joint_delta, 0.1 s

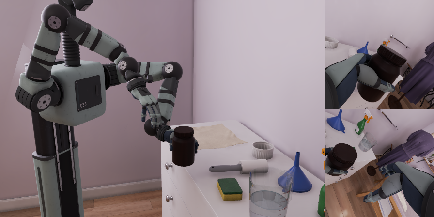R joints 158 0 42 114 49 -14 31, 489 -88 1110, 5 -1 -100, 93 -37 5, 77, tips 12 -5 104, 18 84 106, 4 84 105, -10 85 102. L joints 100 14 29 111 -61 70 -13, 561 4 999, 59 -79 -18, -81 -59 -5, 74, tips 12 2 105, 17 -88 103, 2 -82 107, -11 -84 104. Torso joints 747. Camera 1073 -959 1476, -50 81 -29, 85 52 -2

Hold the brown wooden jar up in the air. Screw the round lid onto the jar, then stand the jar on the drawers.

R523548488550462570437501t500500500i500500499m500500500r500500500 L515591472501524376517485t500475501i500506502m501517499r501508501 T501
